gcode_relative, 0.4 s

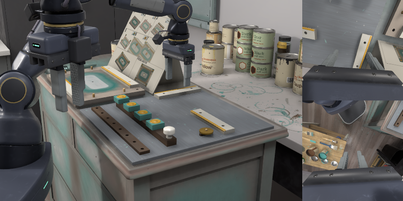R 353 -183 237, 0 0 -100, 50 86 0, 26. L 484 474 78, 0 0 -100, -68 73 0, 84. Base. Camera 587 -814 480, -14 93 -35, 99 14 -1

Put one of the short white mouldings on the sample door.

T2 G91 G1 X11.3 Y16.5 Z-4.7 A0.1 B0.3 C-5.3 S83.9
